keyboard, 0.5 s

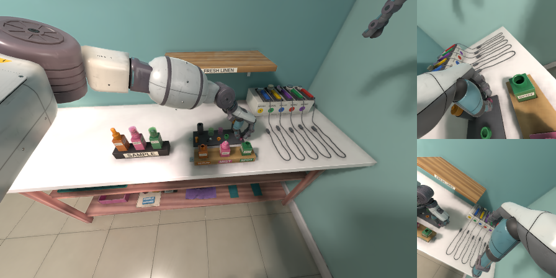R 422 53 371, 0 100 0, -10 0 100, 119, tips 21 -14 152, 30 130 154, 6 130 155. L 164 476 501, 0 100 0, -95 0 -30, 14, tips 22 -41 153, 33 -75 154, 9 -75 155. Base. Head -5 45. Camera 517, 0 71 70, 100 0 0

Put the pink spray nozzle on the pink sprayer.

L> f11 x1
